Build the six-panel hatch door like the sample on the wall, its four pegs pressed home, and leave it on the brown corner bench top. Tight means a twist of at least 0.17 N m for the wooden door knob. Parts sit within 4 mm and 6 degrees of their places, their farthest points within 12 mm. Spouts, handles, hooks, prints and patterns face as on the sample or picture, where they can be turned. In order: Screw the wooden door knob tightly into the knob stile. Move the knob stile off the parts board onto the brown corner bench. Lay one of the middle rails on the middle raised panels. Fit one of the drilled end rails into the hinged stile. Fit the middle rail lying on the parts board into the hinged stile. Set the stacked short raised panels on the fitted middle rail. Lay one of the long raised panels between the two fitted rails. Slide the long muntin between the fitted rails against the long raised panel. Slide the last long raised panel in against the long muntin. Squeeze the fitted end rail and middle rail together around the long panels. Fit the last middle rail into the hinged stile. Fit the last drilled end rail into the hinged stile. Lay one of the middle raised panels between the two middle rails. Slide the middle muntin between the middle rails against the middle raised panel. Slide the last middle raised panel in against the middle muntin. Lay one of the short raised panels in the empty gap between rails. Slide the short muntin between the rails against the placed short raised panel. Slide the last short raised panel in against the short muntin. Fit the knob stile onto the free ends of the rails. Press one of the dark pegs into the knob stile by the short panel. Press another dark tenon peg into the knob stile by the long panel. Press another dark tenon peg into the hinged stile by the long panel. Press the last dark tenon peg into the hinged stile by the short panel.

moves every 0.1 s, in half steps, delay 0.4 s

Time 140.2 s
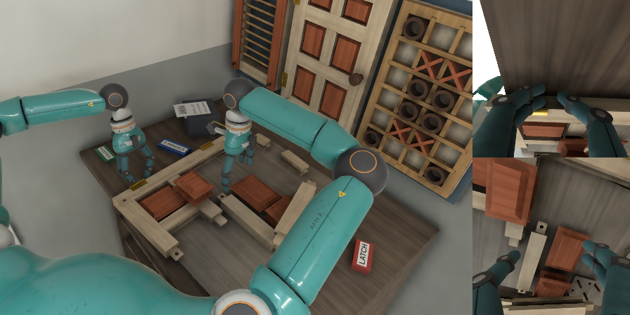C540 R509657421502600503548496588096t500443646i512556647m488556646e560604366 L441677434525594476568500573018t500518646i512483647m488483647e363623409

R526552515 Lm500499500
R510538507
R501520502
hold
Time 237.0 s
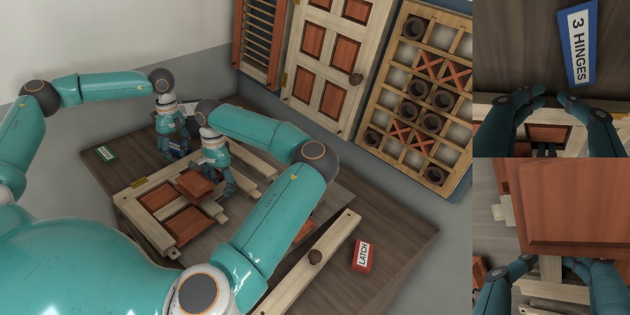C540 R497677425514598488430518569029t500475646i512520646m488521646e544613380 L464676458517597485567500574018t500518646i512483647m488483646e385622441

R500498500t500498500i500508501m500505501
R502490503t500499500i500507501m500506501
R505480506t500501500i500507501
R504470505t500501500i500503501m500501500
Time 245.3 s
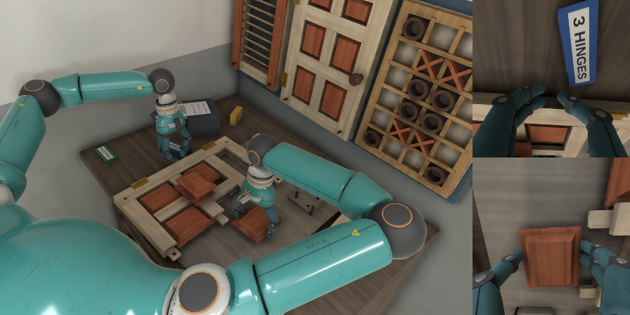C540 R521678397500600500426500568084t500448646i512550647m488550647e570612341 L464676457517597485567500574018t500518646i512483647m488483646e385622441

hold
hold
hold
hold
hold
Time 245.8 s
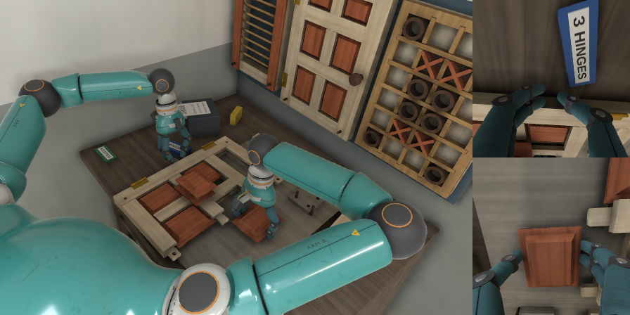C540 R521678398500600500428500570084t500449646i512550647m488550647e570612341 L464676457517597485567500574018t500518646i512483647m488483646e385622441

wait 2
R497502502
R495502506
R492500509
R492500509
R492502509
R492502509
R492502509
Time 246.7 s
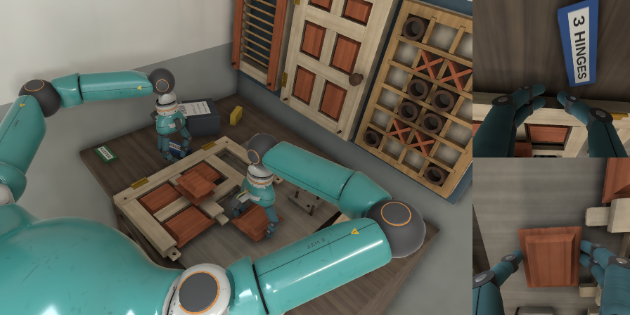C540 R520678398500600500428500570084t500448646i512550647m488550647e569612342 L464676457517597485567500574018t500518646i512483647m488483646e385622441

R492502509
R492502509
R492500509
R492500509
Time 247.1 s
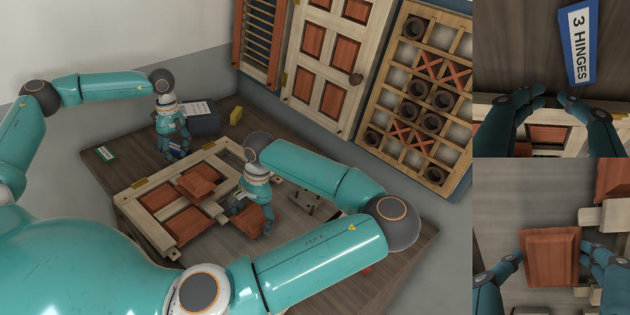C540 R518678400500600500428500570084t500448646i512550647m488550647e569612345 L464676457517597485567500574018t500518646i512483647m488483646e385622441

R492502509
R492502509
R492502509
R493502508
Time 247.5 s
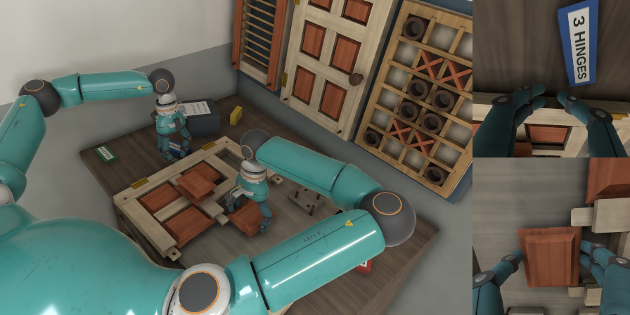C540 R517678402500600500428500570084t500448646i512550647m488550647e568612347 L464676457517597485567500574018t500518646i512483647m488483646e385622441

R492502506
R490500507
R492500509
R493502508
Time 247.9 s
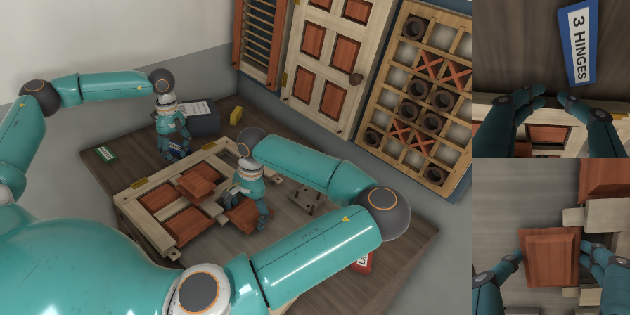C540 R515678404500600500428500570084t500448646i512550647m488550647e567612350 L464676457517597485567500574018t500518646i512483647m488483646e385622441

hold
hold
R500502500t500513500i500490500m500490500
Rt500506500i500496500m500496500
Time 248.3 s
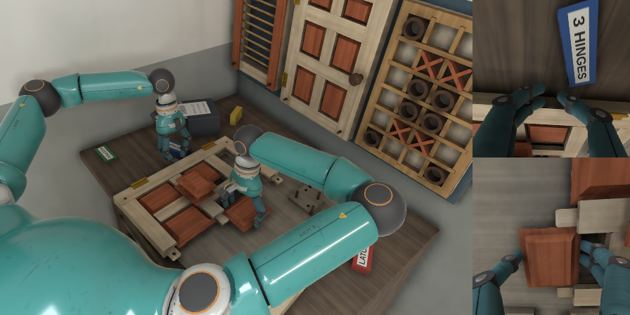C540 R513678405500600500428500570084t500448646i512550647m488550647e566612352 L464676457517597485567500574018t500518646i512483647m488483646e385622441

Rt500499500i500501500m500501500
Rt500498500i500502500m500502500
Rt500497500i500503500m500503500
Rt500496500i500504500m500504500
Rt500496500i500505500m500505500
hold
Ri500502500m500502500
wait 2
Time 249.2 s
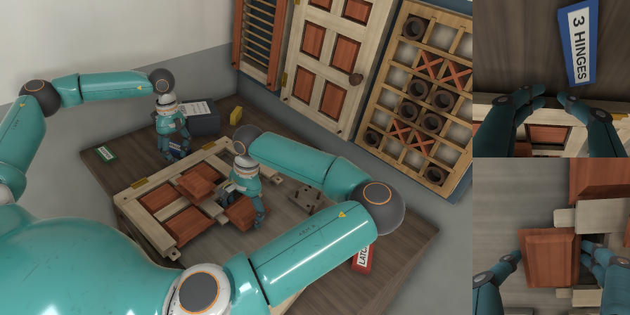C540 R513678406500600500428500570091t500445646i512553647m488553647e565612353 L464676457517597485567500574018t500518646i512483647m488483646e385622441

R500498500502500503500
R502494499509498508500
R505490496514498515500
R507488492520500520500
R505488494521500522500
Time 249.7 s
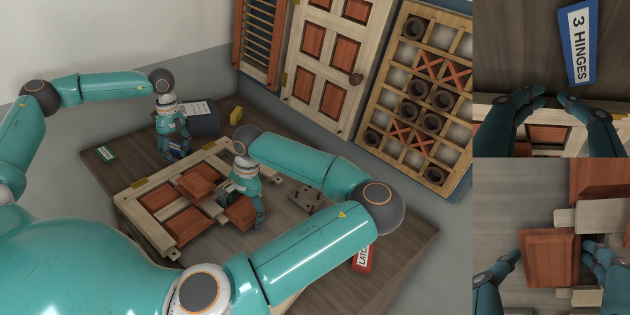C540 R513678406500600500428500570097t500442646i512556647m488556647e565612353 L464676457517597485567500574018t500518646i512483647m488483646e385622441

R505486496521500522500
R501490502512506516500
R499496508502512509500e500496493
R498502514496516505500
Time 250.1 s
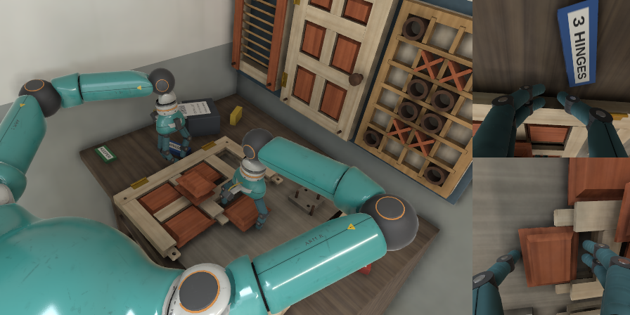C540 R513676405490599511429486568097t500442646i512556647m488556647e569613344 L464676457517597485567500574018t500518646i512483647m488483646e385622441

R498502517495518504500
R498502517492518503500
R498502517492518503500t500501500
R495500516495518504500
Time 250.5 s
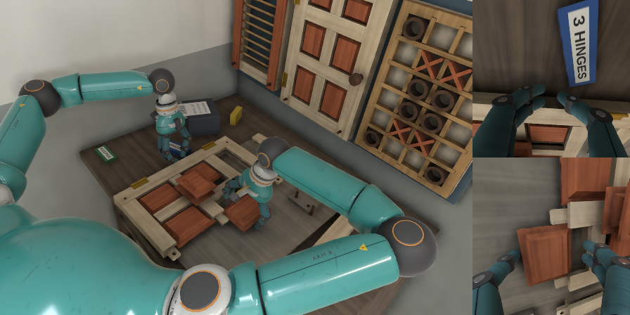C540 R513674406479596520434471569097t500442646i512556647m488556647e572614335 L464676457517597485567500574018t500518646i512483647m488483646e385622441

R496500515495516504500
R496502515495516504500t500501500
R496502515495518504500
R498502517495518504500
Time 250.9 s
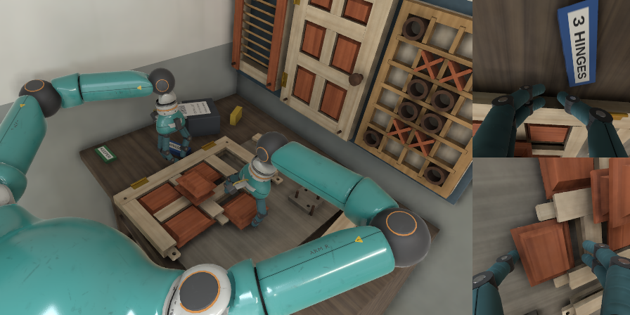C540 R513674409479596518445473579097t500442646i512556647m488556647e571614339 L464676457517597485567500574018t500518646i512483647m488483646e385622441

R496502515495516504500
R490500517497510502500
R483500520
R480500523e486490528
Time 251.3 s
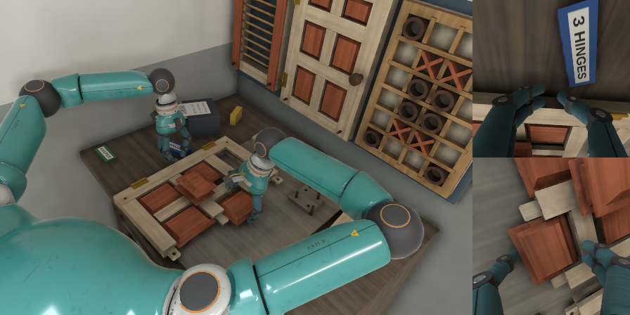C540 R512675413479596518457475587097t500442646i512556647m488556647e570614343 L464676457517597485567500574018t500518646i512483647m488483646e385622441

R478500521e486490525
R480498520e490498523 Lm500499501
R483500518t500505501
R485500516502502499500t500506501
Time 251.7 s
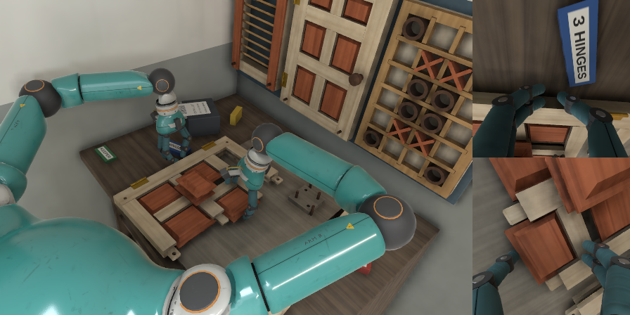C540 R510675417479596516464477591098t500441645i512556647m488556647e568614348 L464676457517597485567500574018t500518646i512483647m488483646e385622441

R484500515t500507501
R488500511
R495500506501500502500t500507501
Rt500507501 Lm500499500
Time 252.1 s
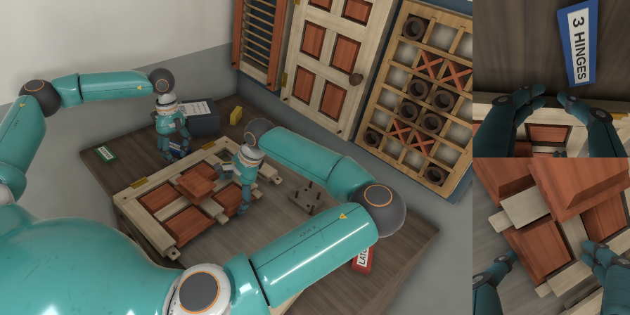C540 R506675421479596516464477590100t500439645i512556647m488556647e566613353 L464676457517597485567500574018t500518646i512483647m488483647e385622441

hold
hold
hold
R506496495 L497500502
